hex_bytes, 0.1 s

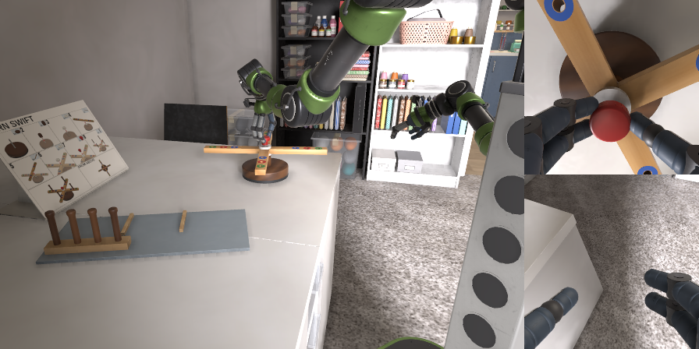R 499 365 1277, -17 71 69, 97 0 24, 59, tips 0 -39 145, 12 37 146, -12 37 146. L 5 367 1274, -1 100 -1, 59 2 81, 26, tips 0 22 144, 12 -20 146, -12 -22 146. Base. Camera 511, 0 37 93, 100 1 0

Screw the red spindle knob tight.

8008008008008008008608008008008008008008008008007F37FC8007FD80BA98E9C8008008008008008008007EB803800800800
